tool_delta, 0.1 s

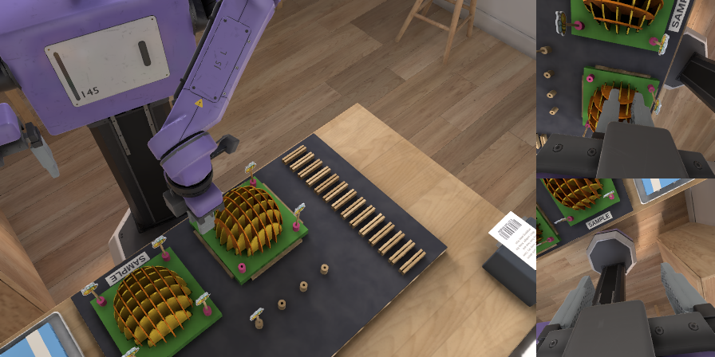R -383 545 377, 0 100 0, -90 0 -44, 94. L -125 687 385, -1 100 0, -64 -1 77, 20. Base. Camera 847, -1 82 57, 100 1 0

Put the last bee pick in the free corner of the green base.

R500500500 L510435501501498500500 B500500500
